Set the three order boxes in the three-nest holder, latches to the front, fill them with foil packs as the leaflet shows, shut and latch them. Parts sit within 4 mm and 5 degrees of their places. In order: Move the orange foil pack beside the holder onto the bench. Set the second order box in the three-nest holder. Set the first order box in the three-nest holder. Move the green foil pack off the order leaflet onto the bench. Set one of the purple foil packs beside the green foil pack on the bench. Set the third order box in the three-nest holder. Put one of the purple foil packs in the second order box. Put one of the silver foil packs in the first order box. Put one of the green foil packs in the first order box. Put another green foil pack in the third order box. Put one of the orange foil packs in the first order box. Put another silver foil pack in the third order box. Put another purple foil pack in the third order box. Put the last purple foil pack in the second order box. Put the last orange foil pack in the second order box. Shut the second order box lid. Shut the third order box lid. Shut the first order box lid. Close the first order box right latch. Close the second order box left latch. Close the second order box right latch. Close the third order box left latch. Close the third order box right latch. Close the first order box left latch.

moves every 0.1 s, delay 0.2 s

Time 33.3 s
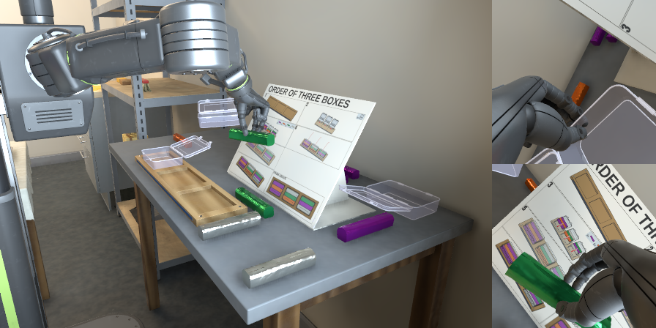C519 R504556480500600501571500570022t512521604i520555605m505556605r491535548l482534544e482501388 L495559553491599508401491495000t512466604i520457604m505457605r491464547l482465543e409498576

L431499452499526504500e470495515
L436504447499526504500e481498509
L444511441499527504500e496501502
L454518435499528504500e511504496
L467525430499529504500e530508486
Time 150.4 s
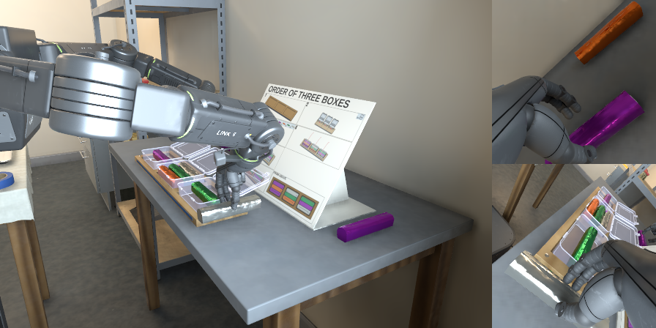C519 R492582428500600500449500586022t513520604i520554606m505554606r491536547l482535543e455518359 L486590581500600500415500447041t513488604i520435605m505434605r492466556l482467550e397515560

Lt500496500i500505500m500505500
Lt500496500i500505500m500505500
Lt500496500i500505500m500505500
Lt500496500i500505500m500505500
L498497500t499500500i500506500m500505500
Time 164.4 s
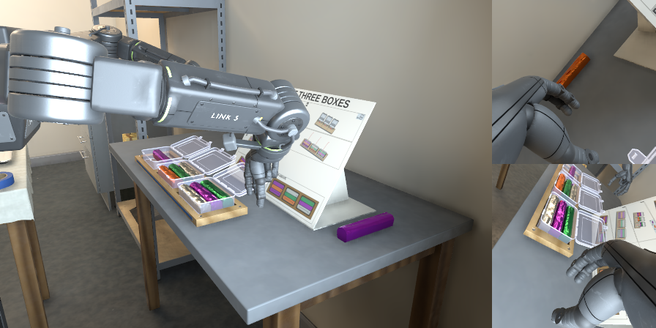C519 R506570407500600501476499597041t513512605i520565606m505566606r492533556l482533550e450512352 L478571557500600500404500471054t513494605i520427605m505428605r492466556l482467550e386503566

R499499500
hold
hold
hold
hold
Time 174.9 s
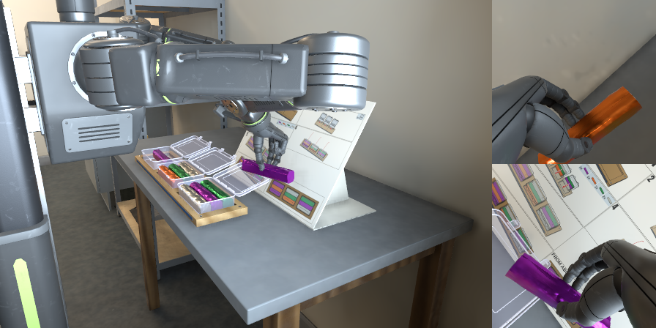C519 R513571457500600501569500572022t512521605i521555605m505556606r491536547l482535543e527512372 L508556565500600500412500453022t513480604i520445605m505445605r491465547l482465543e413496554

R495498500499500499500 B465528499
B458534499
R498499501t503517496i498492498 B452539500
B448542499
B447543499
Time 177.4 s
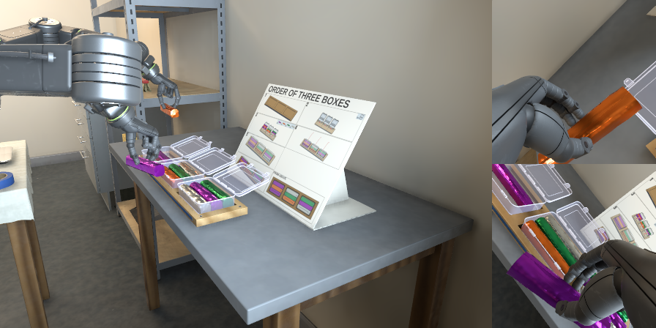C519 R437571469500600500570500571022t513521605i520556606m505556606r491536547l482535543e451512383 L432556576500600500411500454022t513480604i520445605m505445605r491465547l482465543e337496566

L495502451503498502500
L494505437503498503500
L493512428503497503500e522493493
L493521427504497503500e530495491
L493533434e536501489
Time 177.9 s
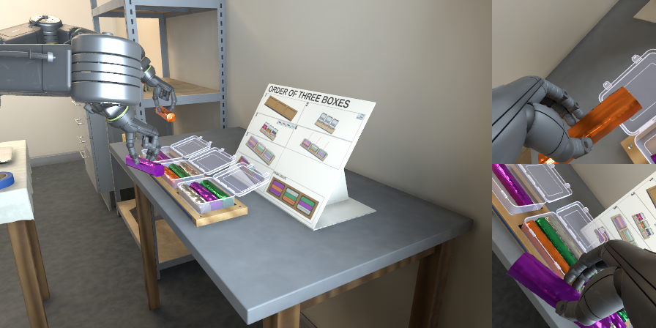C519 R436571469500600500570500571022t513521605i520556606m505556606r491536547l482535543e451512383 L431557561498600503412499452022t513480604i520445605m505445605r491465547l482465543e339495566

L494542443503498502500
L495542458502499502500
L496535471
L497522484
L498511492500500500500
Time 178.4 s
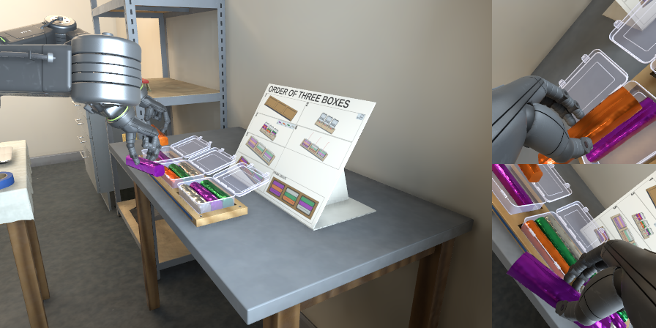C519 R437571468500600500570500571022t513521605i520556606m505556606r491536547l482535543e451512384 L429571538494600508414499449022t513480604i520445605m505445605r491465547l482465543e352496562

hold
hold
hold
L493505497
L488511494
L488515494
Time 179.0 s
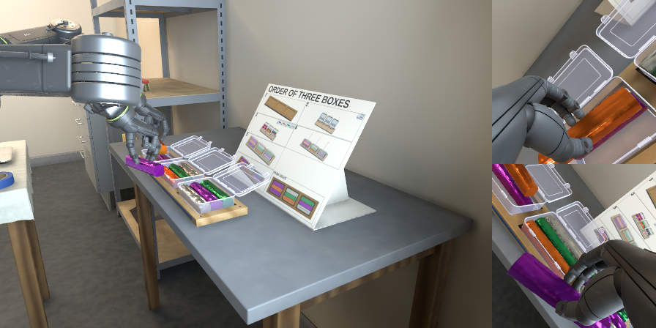C519 R437571468500600500570500571022t513521605i520556606m505556606r491536547l482535543e451512383 L429575535494600508414499449022t513480604i520445605m505445605r491465547l482465543e355499561

L492515495t500485496i499509497r500499500
L498511495
L501509494
L501507496497500498500
L499508499494500496500e494507504
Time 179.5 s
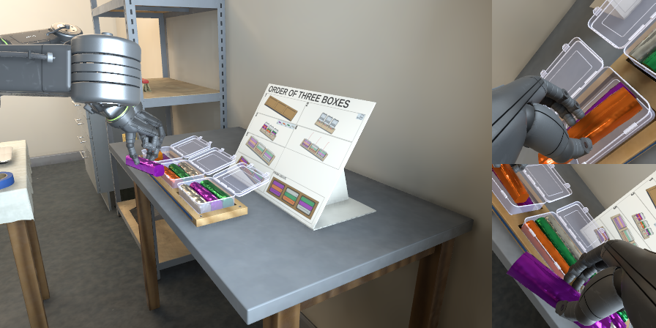C519 R437571469500600500570500571022t513521605i520556606m505556606r491536547l482535543e451512383 L426580533494600508414499449022t512480604i520446605m505445605r491464547l482465543e356502562

L499510502493500496500e492508505
L501510504495500497500e494507504
L507508506e501506500
L512505508499500499500e505504498
L515502510t503485497
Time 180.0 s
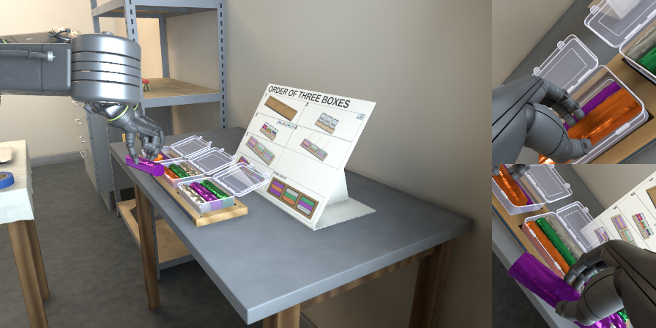C519 R436571469500600500570500571022t513521605i520556606m505556606r491536547l482535543e451512384 L426584533497600502414499449022t511480604i520446605m505445605r491464547l482465543e354504563

L515501509
Rt501516495 L511500507
hold
hold
hold
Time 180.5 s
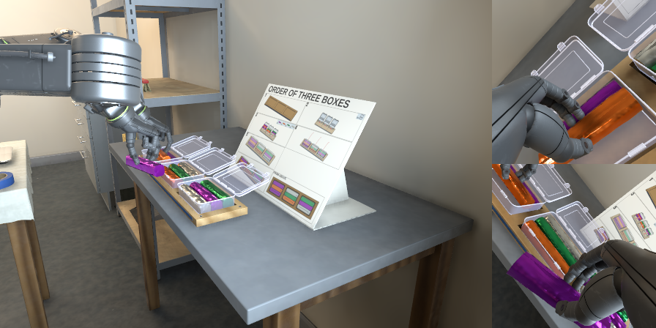C519 R437571468500600500570500571022t512521605i520556606m505556606r491536547l482535543e451512383 L432586536498600500414498449022t512480605i520446605m505445605r491464547l482465543e356505562

hold
L499500500t501492498i499504499m500503499
L499501500t499500500i500501500m500501500
Lt500501500i500499500m500499500
R499499502 L499500499t500501500i500498500m500498500
R498497512500501500500 L499497499t500501500i500497500m500497500
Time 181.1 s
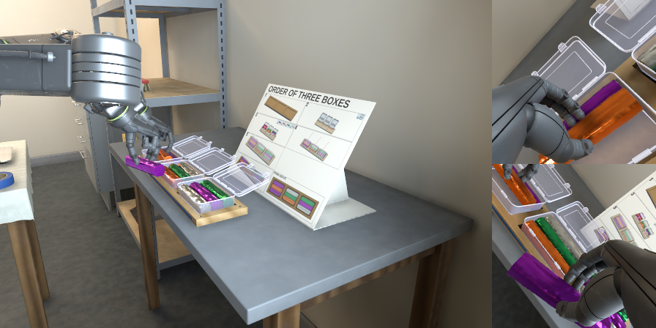C519 R437571468500600500570500571022t512521604i520556606m505556606r491536547l482535543e451512383 L432586537498600501414499449024t512482605i520446605m505445605r491464547l482465543e356506562

R496495525501503501500e505486534 L499492499t500502500i500497500m500497500
R494492542501505501500e506473555 L499481500t500507500i500491500m500491500r500502502l500501502
R492491557502507501500e502460572 L499471504t500510500i500487500m500487500r500501502l501502503
R490491567502508502500e495459582 L499463517t501507500r500501506l500501503
R490493571502509502500e489472582 L500461534r500501505
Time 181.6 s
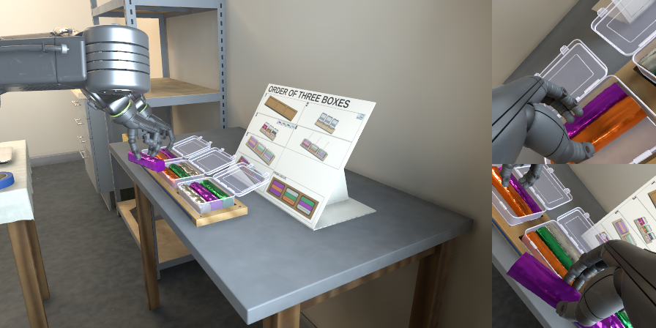C519 R436570477499600500572501569022t512521604i520556606m505556606r491536547l482535543e452509392 L432583537498600501414499449036t512487605i520438605m505438605r491465548l482466544e356505562

R490496573502509501500e485487577 L501467552500500499500r500500503l500500501
R490499573503508501500e482502572 L502476566r500500502l500500501
R490503573503508501500e479511568 L502487573r500500502l500500501e473508510
R490506572503508502500e476517564 L501495574500500499500l500500501e480513508
R490511569504509502500 L500501562l501500501e487514506
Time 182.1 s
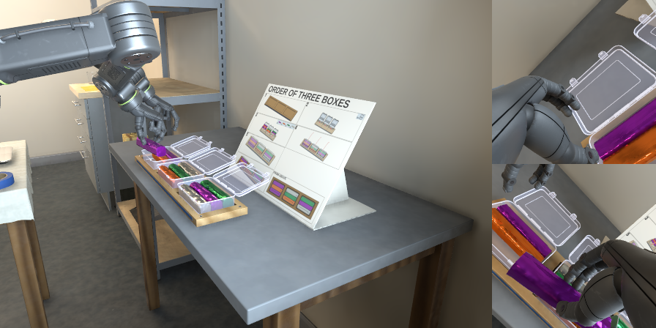C519 R432568506497600502580501560022t512521604i520556606m505556606r491536547l482535543e448499423 L433571554499600500414499449050t513492605i520430605m505429605r491466554l481467547e347498564

R491515565504508501500e473536553 L500503548l501500501e494509503
R492515552504507501500e477541541 L500503528501499499500l500500501
R494515537503505500500e481540529 L500501513501499499500l500500501
R497510521502504500500e488530516 Ll500500501
Re493518509
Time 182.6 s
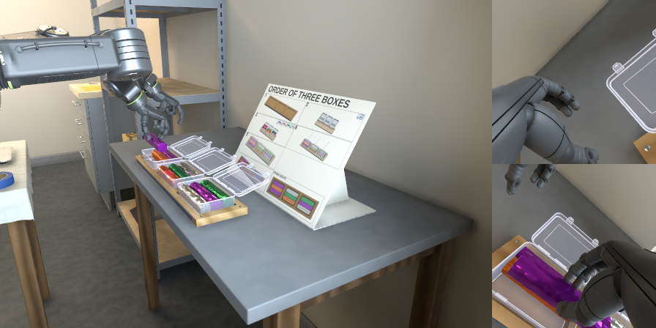C519 R429573532495600506586502551022t512521604i520556606m505556606r491536547l482535543e438508446 L433571575500600500414499449050t513492605i520430605m505429605r491466555l482467548e341502567

hold
Ll500500501
hold
R500500498
Ll501501500
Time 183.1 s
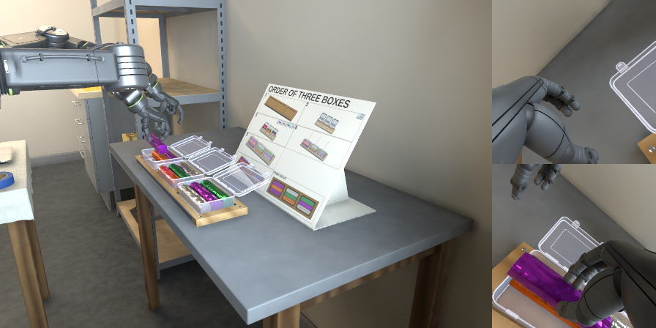C519 R428575536495600507587501549022t512521604i520556606m505556606r491536547l482535543e435516451 L433571576500600500414500449050t513492605i520430605m505429605r491466555l482467550e341503567

hold
L500499498
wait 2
R494504496e499508501
R489509493500501500500e499516500
R487513492
R490514493 L499500498
R496512493499500501500
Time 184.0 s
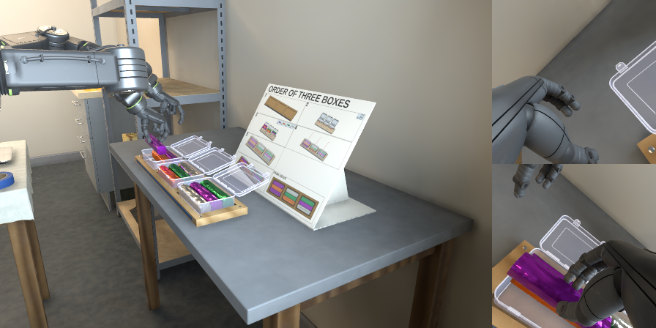C519 R427577535495600507587501549022t512521604i520556606m505556606r491536547l482535543e435517450 L433571576500600500414500449050t513492605i520430605m505429605r491466555l482468550e341503567

R500509493499500500500e501514496
R501508495496500498500e497513501
R500508498494500496500e492513507
R498509501493500496500t502515496i499490497
R498509502
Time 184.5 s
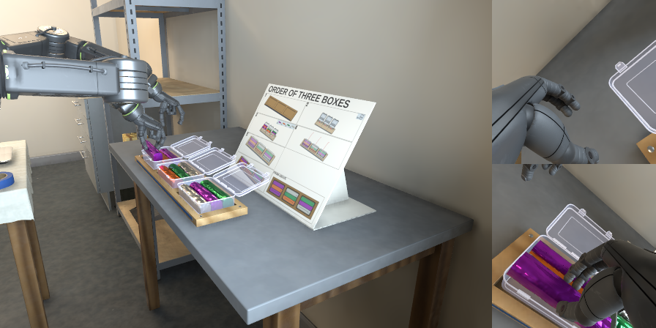C519 R425581533495600506588501548022t512521604i520556606m505556606r491536547l482535543e435523449 L433571576500600500414500449050t513492605i520430605m505429605r491466555l482468550e341503567

R498506501
R499503499499500499500
hold
hold
hold
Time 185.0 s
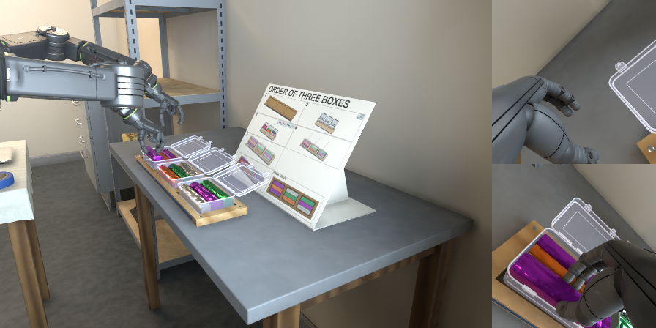C519 R425585534499600499588501548022t512521604i520555606m505556606r491536547l482535543e432525452 L433571576500600500414500449050t513492605i520430605m505429605r491466555l482468550e341503567

R500500499t502512497i499493498m500494498
Rt501504499i500498499m500498499
Rt500499500i500501500m500501500
Rt500499500i500501500m500502500
R499497499t500499500i500502500m500502500
R499492499t500498500i500502500m500502500
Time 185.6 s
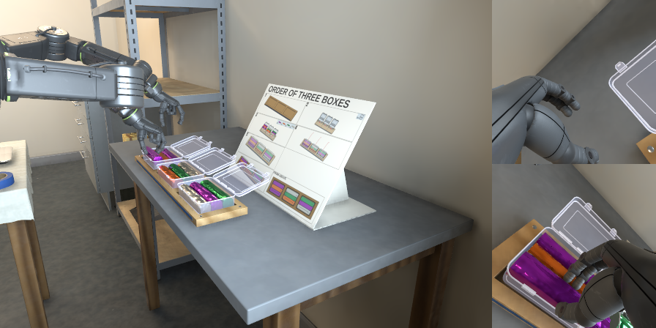C519 R425585534499600499588501548025t512519605i520557606m505557606r491536547l482535543e432526452 L433571576500600500414500449050t513492605i520430605m505429605r491466555l482468550e341503567

R500482498t500495500i500506500m500506500r500499501l500500501e502485501
R502472495t500490500i500511500m500510500r500498503e506475497
R510467483500500501500t500491500i500511500m500511500r500499505l500498504e515465487
R519467468l500499503e523455475 Le502503500
R529471453r500500502l501499505e527445462
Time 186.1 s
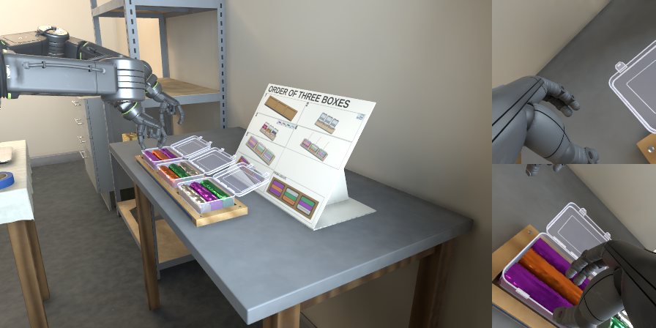C519 R425580533499600499588501548041t512512605i520566606m505566606r491534549l481535544e433522452 L433571576500600500414500449050t513492605i520430605m505429605r491466555l482468550e341503567

R536476442499500501500r500500502e529448450 L500498496
R539482435499500502500l501499502e529461441 L499495488
R541486432498500502500r500500502l500500501e528476433 L497491476499500501500
R541490431498499502500r500500502l500500501e524486430 L495488460499501502500e503489498
R541493431e520492428 L494488446e506488496
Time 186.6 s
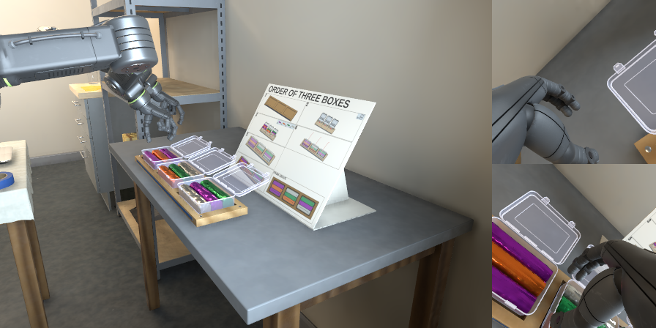C519 R437570514498600500588502548050t512508605i520570606m505571606r491534553l482533549e443504437 L433571574500600500414500449050t513492605i520430605m505429605r491466555l482468550e341503567

R541497431e514495427 L493491437498501503500e511488495
R542499431499500502500e509498426 L493495433e515491494
R542501432e504501426 L492500433498501503500e519495493
R542502432498500502500e498503428 L493505437498501503500e522497493
R540504434e494506432 L493508448e522499492
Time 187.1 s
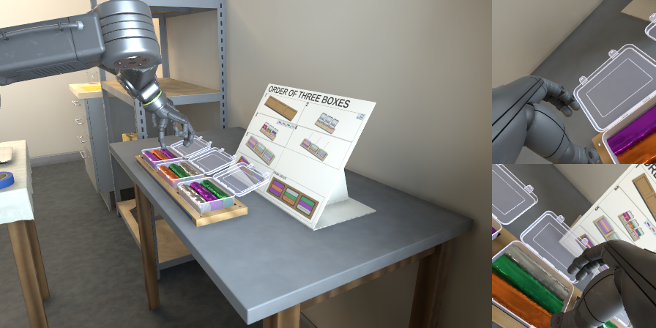C519 R454568487496600498587504549050t512508605i520570606m505571606r491534555l482533550e451499408 L431567553497600498414497449050t513492605i520430605m505429605r491466555l482468550e343499566

R538506437e490506437 L495509461
R531506448499500501500 L496506477
R523505461 L498503488499500501500
R513504477
hold
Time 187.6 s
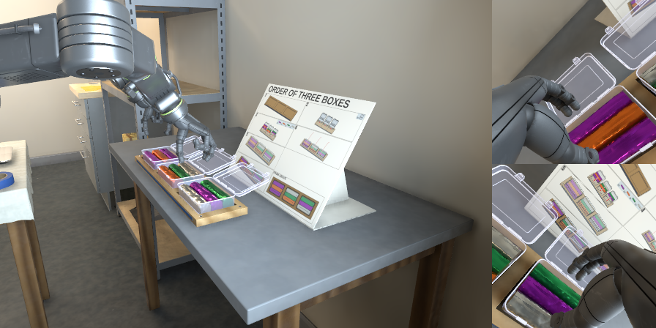C519 R470570463494600497587506549050t512508605i520570606m505571606r491534555l482533550e449501381 L429570535495600497414494450050t513492605i520430605m505429605r491466555l482468550e350498563

R502501496
hold
hold
R499499499
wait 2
L498500501
L498500502
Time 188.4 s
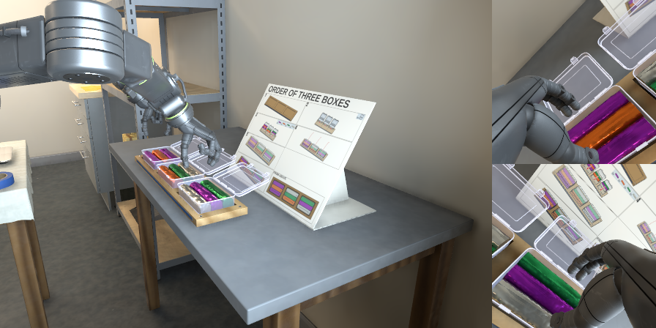C519 R472571459494600497587507549050t512508605i520570606m505571606r491534555l482533550e448502376 L429570534494600496414493450050t513492605i520430605m505429605r491466555l482468550e351498563

hold
hold
hold
hold
R513498507499499502500 L513498507499500502500
R527496516498499504500 L527496516498500504500
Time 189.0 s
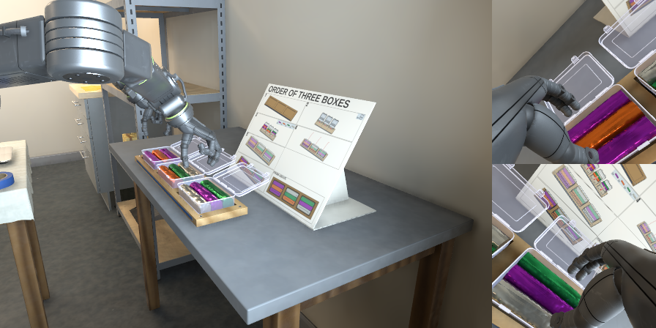C519 R472570459494600497587507549050t512508605i520570606m505571606r491534555l482533550e448502376 L429571535494600496414493450050t513492605i520430605m505429605r491466555l482468550e351498563

R545495525497500506500 L544495525497500506500
R555494531496500507500 L555495531496500507500
R559495533496500507500e511502557 L558496534496500507500e544509477
R557497532496500506500e508507560 L557498532496500506500e545514474
R547505527498500504500e505513554 L546507527e541519476
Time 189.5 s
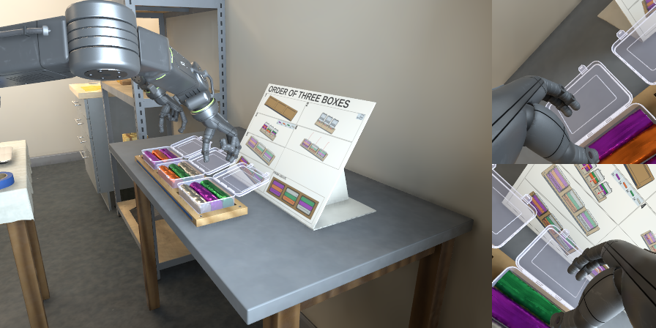C519 R486569466487599492586515549050t512508605i520570606m505571606r491534555l482533550e450502385 L443569543486599493415485450050t513492605i520430605m505429605r491466555l482468550e358499560

R535515521e503519545 L535516519498500501500e533523479
R522524514 L522525513
R513529508 L512529507
R506528503 L504528503
R500525500500500499500 L499525500
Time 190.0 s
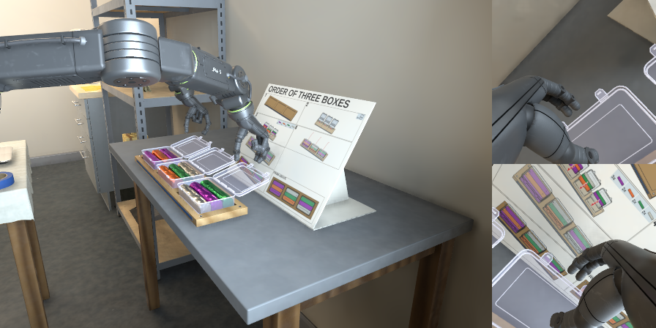C519 R502574476481598490585522549050t512508605i520570606m505571606r491534555l482533550e452507404 L459574552482598489415478451050t513492605i520430605m505429605r491466555l482468550e372506551

R494518496 L493517496
R489508494 L489507494
R486493492 L487492492
R485478491 L486478492
R482464490i499500500e499477481 L482465490e485476509
